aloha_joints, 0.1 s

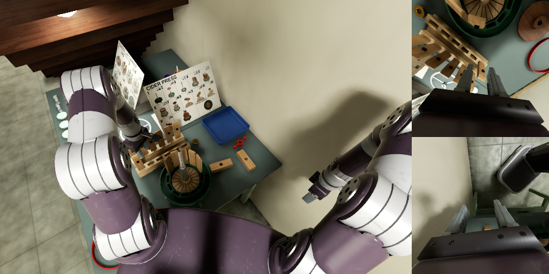R joints 29 34 30 108 1 8 -81, 338 -342 216, 0 0 -100, -78 63 0, 60. L joints 28 26 44 87 1 23 47, 387 358 234, 0 -1 -100, -97 25 0, 34. Torso joints 888. Base. Camera 13 13 973, 56 11 -82, 19 -98 0
[0.486, 0.461, 0.766, 1.519, 0.023, 0.400, 0.813, 0.36, 0.504, 0.586, 0.525, 1.893, 0.009, 0.141, -1.406, 0.63, 0.888, 0.000, 0.000, 0.000]

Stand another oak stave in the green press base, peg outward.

[0.548, 0.540, 0.752, 1.454, 0.025, 0.397, 1.186, 0.36, 0.504, 0.586, 0.525, 1.893, 0.006, 0.141, -1.403, 0.63, 0.888, 0.000, 0.000, 0.000]
